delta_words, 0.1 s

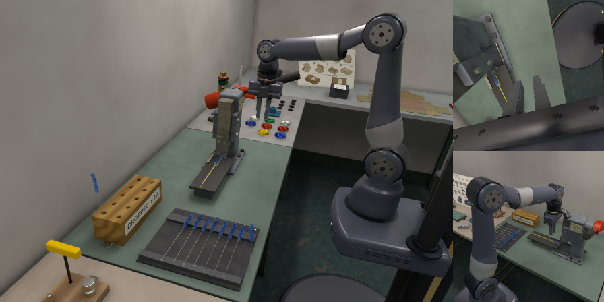R 153 413 1092, 0 100 1, 96 0 -29, 18. Base. Camera 660, 3 46 89, 100 -6 0

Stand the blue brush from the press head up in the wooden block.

R left 24 down 35 near 30 tipaway 0 B500500500
